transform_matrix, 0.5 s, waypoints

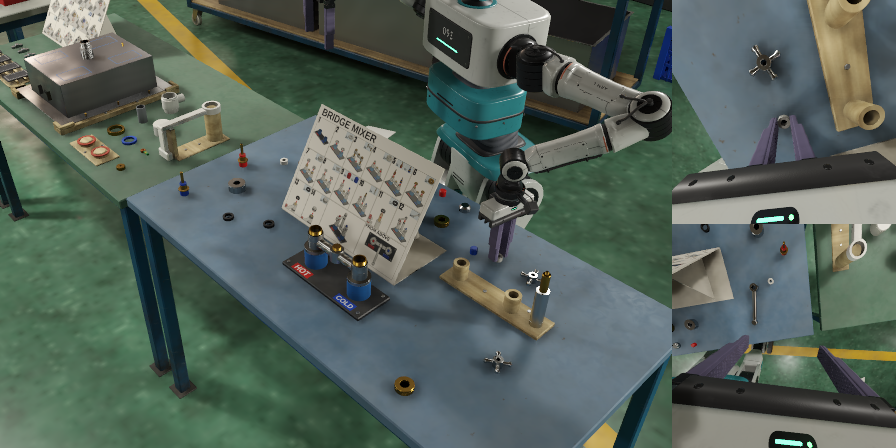R 380 -300 340, 0 0 -100, 0 -100 0, 128. L 220 416 20, 0 0 -100, 99 12 0, 22. Base. Camera 1164 1502 1168, -33 -72 -61, -91 42 0
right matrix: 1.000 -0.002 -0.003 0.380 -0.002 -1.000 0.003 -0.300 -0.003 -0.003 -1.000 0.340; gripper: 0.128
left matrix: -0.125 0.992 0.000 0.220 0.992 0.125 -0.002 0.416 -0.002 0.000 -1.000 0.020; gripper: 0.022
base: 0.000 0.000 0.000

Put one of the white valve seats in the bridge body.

right matrix: 1.000 -0.002 -0.003 0.379 -0.002 -1.000 0.003 -0.300 -0.003 -0.003 -1.000 0.339
left matrix: -0.006 1.000 0.002 0.245 1.000 0.006 -0.003 0.428 -0.003 0.002 -1.000 0.074; gripper: 0.012
